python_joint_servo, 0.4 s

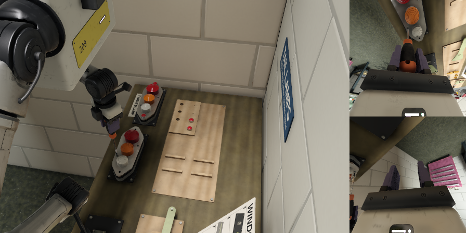R joints -1 55 -85 118 -148 55 101, -4 -207 116, -38 23 -90, -51 -86 0, 44. L joints -51 2 -34 131 -25 -84 82, 44 74 202, 0 0 -100, 82 -57 0, 31. Torso joints 693. Camera 423 -656 1010, -15 70 -70, 98 20 -1
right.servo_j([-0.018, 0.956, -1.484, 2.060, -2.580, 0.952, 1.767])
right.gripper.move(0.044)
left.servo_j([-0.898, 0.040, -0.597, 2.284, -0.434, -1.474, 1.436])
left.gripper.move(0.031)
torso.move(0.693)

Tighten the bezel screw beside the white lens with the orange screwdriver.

right.servo_j([-0.018, 0.955, -1.484, 2.060, -2.579, 0.952, 1.767])
left.servo_j([-0.842, 0.109, -0.642, 2.256, -0.400, -1.488, 1.332])
left.gripper.move(0.000)
